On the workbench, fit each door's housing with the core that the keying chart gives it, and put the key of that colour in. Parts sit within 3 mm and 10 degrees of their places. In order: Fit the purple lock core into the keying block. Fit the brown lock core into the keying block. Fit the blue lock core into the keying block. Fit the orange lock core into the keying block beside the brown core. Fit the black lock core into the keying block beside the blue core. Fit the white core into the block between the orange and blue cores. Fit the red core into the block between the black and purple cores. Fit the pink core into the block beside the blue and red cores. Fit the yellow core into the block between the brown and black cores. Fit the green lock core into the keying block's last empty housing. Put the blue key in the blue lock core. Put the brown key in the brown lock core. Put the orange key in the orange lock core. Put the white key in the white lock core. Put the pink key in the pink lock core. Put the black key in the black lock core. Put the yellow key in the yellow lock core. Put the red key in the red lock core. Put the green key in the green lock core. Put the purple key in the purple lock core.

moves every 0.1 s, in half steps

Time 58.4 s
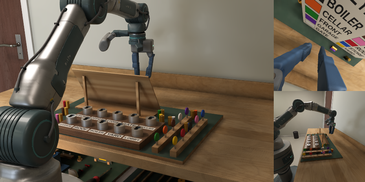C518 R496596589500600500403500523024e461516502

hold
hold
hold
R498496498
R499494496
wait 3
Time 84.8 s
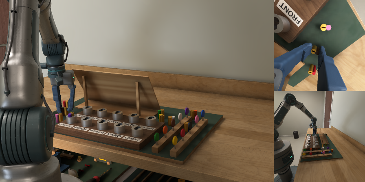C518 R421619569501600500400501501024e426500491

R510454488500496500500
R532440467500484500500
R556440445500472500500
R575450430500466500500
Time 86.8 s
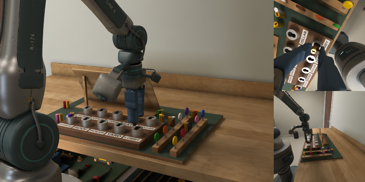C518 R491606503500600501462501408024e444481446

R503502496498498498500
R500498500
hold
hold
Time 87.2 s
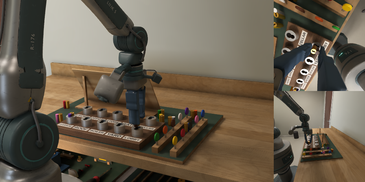C518 R492606502501600500463500407024e444481446

hold
hold
R498498500
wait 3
R500502498498498502500
R501508496
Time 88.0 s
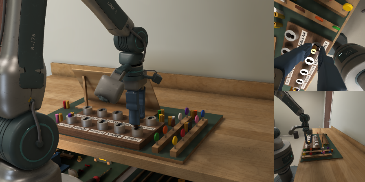C518 R492607502500600499463499407024e445481447

R500514498
R498514498
R498514498
R498514498
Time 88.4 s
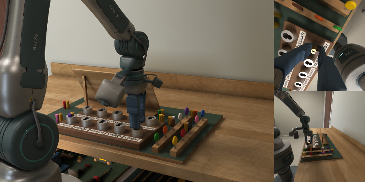C518 R492610502500600499463499407024e447482449

hold
R500502498
hold
hold
R500500498498500500510
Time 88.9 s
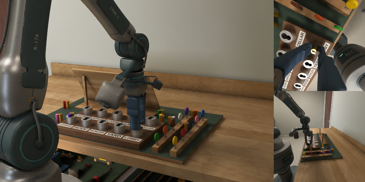C518 R492611502500600499463499407024e447482450

R500500498498500500506
R500500500500500500500
R498498500
R498492498
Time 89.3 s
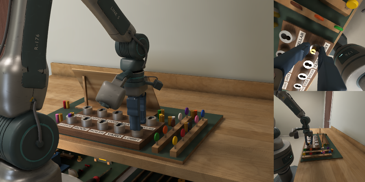C518 R492611502499600498463498407030e447482450

R499482496
R499472496
R498466498
R501472508
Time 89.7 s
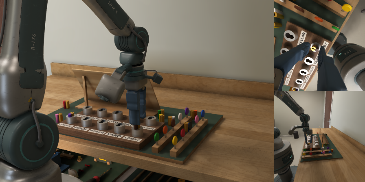C518 R492606502500600499463499407030e445481447

R508482524502500500500
R509496528
R506508515
R500516502
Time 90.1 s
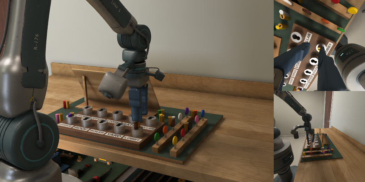C518 R494606506499600499463499407030e447482450

R498518498
R498518498
R498516498
R498510498
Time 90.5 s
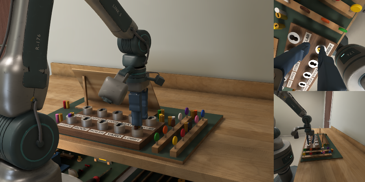C518 R494609506499600499463499407030e448483451

hold
hold
R502494500500500500490
R512484502500502500500
R541478509502504500500
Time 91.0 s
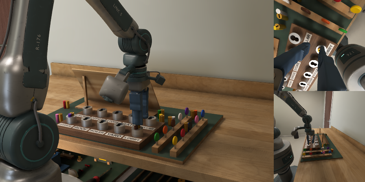C518 R495608507499600499463499407025e448483451

R572480516502508500500
R593488524500510500500
R601494525500510498500
R603496526500510498500
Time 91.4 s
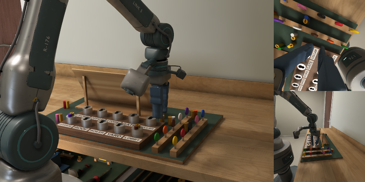C518 R513606511499600500457499410020e458487457

R599498525500510498500
R584508520500508498500
R562518515
R533526508500502498500
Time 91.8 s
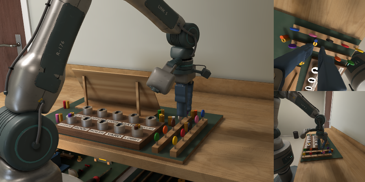C518 R531608516499600500452499412020e470493464

R512528502500502498500
R502518500
hold
hold
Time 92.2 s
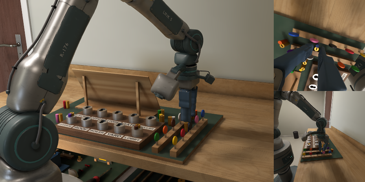C518 R533612517499600500451499413020e473495465

hold
hold
R498514500
R498530502
R498536502
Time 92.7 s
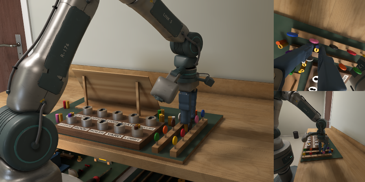C518 R533615517499600500451499413020e474496466

R498530502
R498518500
hold
R498498498
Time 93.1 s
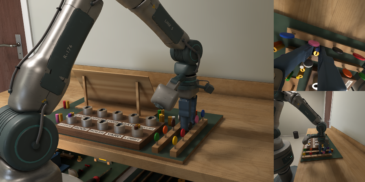C518 R533620517499600500451499413020e475498468

R498496498500500500480
hold
hold
hold
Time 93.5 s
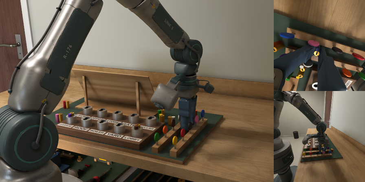C518 R533619517499600500451499413014e475498468

hold
hold
R498478500
R496456499500502500500
R489430502500506500500
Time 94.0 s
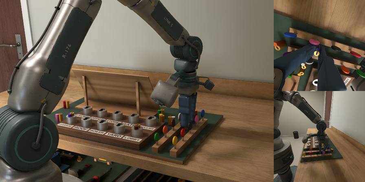C518 R533616517499600499451499413014e474496467

R483416505500512500500
R472428511500522500500
R461452516500530500500
R454478519500534500500
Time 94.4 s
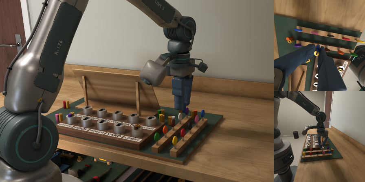C518 R527602519500600499438499421014e466491463

R452490520500536500500
R450498520502536500500
R450498520502536500500
R452496520502538500500
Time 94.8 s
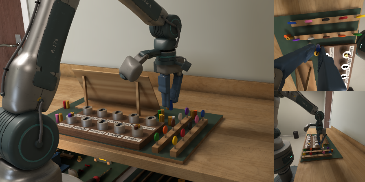C518 R517601524500600500420500441014e461489463

R452496520500538502500
R450498520500538502500
R450498520502536500500
R450496520502536500500
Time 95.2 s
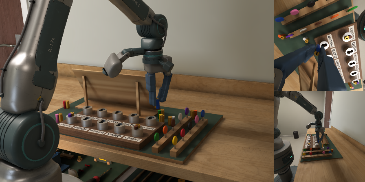C518 R507601529500600500406500465014e457488464

R450496518502538502500
R452498520500538502500
R452500520500536500500
R452500520500536500500
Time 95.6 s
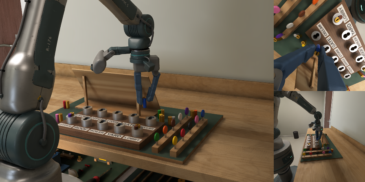C518 R497601533500600499400500492014e453488465

R450498518502538500500
R450500518502538500500
R452502518502536500500
R452502520502536502500
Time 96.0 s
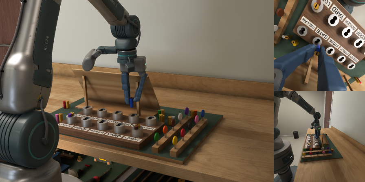C518 R486602538500600500402500520014e449487466

R452504520502538502500
R454508519500536500500
R459512515500532500500
R470518509502522500500
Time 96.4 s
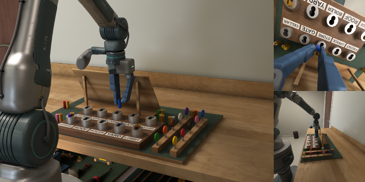C518 R477604542500600499411500545014e446488469

R483518503502512500500
R494510499
hold
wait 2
R500498498
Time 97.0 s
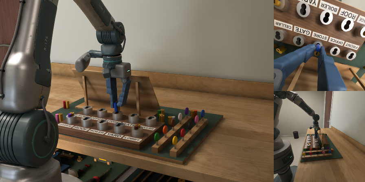C518 R475607543500600500413500550014e446488470

R500502498500500502500
R501506496502498502500
R501512496502496502500
R499516496
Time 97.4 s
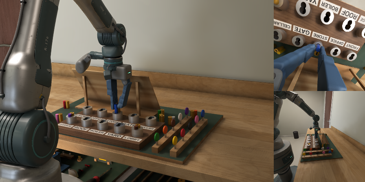C518 R475609543499600501413499548014e447489471

R499516496
hold
R500504498
hold
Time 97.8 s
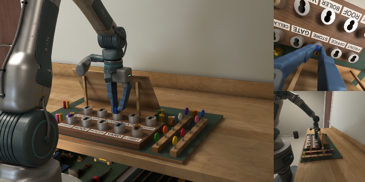C518 R475611543499600501412499548014e447489472

hold
R498500498500500500510
R498500498500500500506
hold
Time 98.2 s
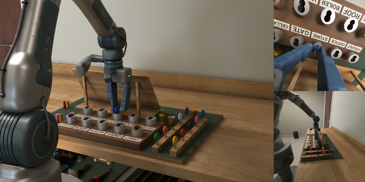C518 R475611543499600500412499548020e447490472

hold
R501492496
R498480498
R498470498
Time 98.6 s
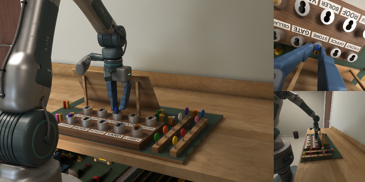C518 R474609543499600500412499548020e447489471

R498464498
R505468493
R516480487500500498500
R517496483
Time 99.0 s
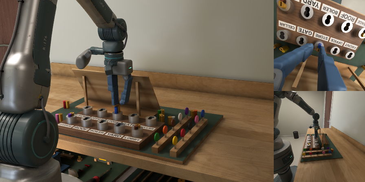C518 R476604541499600501412499548020e446488468

R510508490498500498500
R503516496
R498522498
R498522498
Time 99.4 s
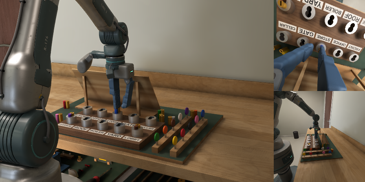C518 R477608541500600500412500548020e447488469

R498518498
R498512498
hold
hold
R503488496502500500513
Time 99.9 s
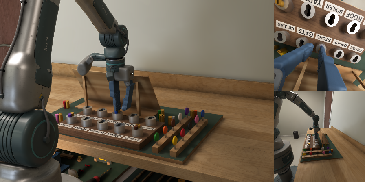C518 R477609541500600500412500548020e447489470

R511472494
R540464489500500500500
R572466484500498500500
R597480480
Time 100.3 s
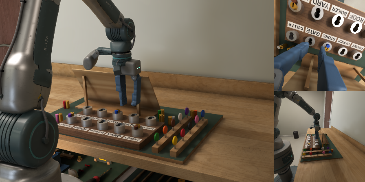C518 R485603539500600500412500548033e449488467

R607490480500498500500
R610496488498498500500
R610496498498496498500
R608498510
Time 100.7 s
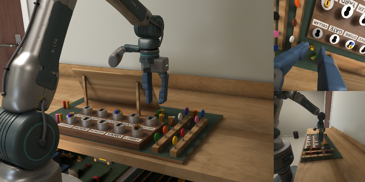C518 R508602537499600500411499546033e460492470

R606498520500496498500
R602502532
R599506539500498498500
R587520537500498498500
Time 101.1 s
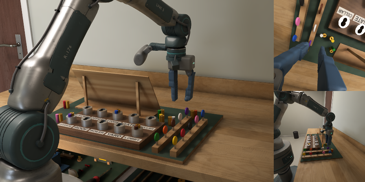C518 R530603544499600500410499544033e473502478

R570534532
R542538517
R517532507
R502518500
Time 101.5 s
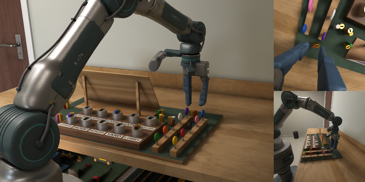C518 R541611548499600500410499543033e481511484

hold
hold
hold
hold
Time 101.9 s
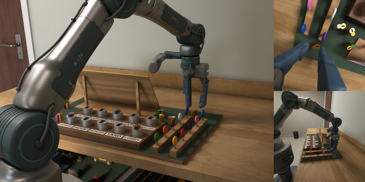C518 R541612548500600500410500543033e481511484

R498512498500498500500
R500528498
R500534498
R500528498
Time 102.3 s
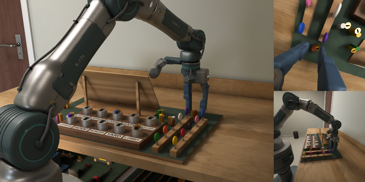C518 R541617548500600500410500543033e482513485

R498516498
hold
hold
R498496498500500500467
hold
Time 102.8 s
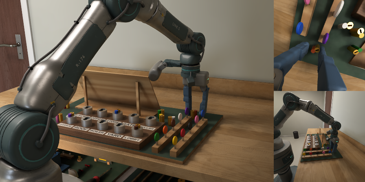C518 R541619548500600500410500543033e483513485

hold
hold
hold
hold
hold
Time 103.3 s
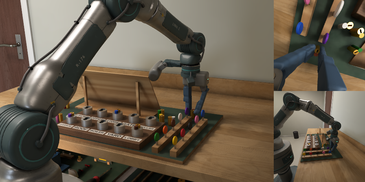C518 R541619548500600499410500543014e483513485

hold
R498476498500504500500
R496454497500508500500
R490442496500518500500
